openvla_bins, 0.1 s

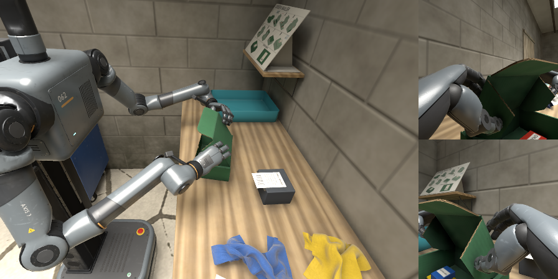R 20 47 799, 22 -5 97, 82 -54 -21, 45, tips 17 16 124, 26 78 125, 6 77 124, -15 78 121. L 47 -76 970, 0 93 -38, -75 25 62, 46, tips 17 -16 124, 26 -79 125, 6 -77 124, -15 -78 121. Base. Camera 662, 5 -80 -59

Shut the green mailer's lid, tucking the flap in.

124 131 131 126 137 116 117 127 128 127 128 127 128 128 128 128 128 128 128 124 131 132 126 136 116 115 128 128 128 128 128 128 128 128 128 128 128 128 128 128 128
